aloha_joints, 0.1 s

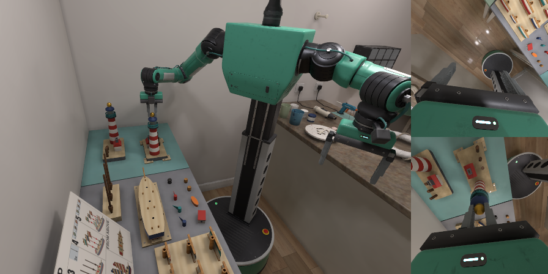R joints -33 48 27 132 55 -103 150, 296 -466 275, 0 0 -100, -72 69 0, 23. L joints 45 78 -37 122 87 -102 40, 443 421 450, 0 0 -100, 0 -100 0, 110. Torso joints 902. Base. Camera 1039 357 782, -73 -47 -50, -57 82 7
[0.785, 1.355, -0.647, 2.130, 1.522, -1.778, 0.698, 1.00, -0.583, 0.830, 0.470, 2.310, 0.957, -1.793, 2.613, 0.21, 0.902, 0.000, 0.000, 0.000]

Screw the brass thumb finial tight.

[0.786, 1.354, -0.647, 2.130, 1.522, -1.778, 0.697, 1.00, -0.582, 0.829, 0.470, 2.308, 0.956, -1.795, 2.619, 0.35, 0.902, 0.000, 0.000, 0.000]
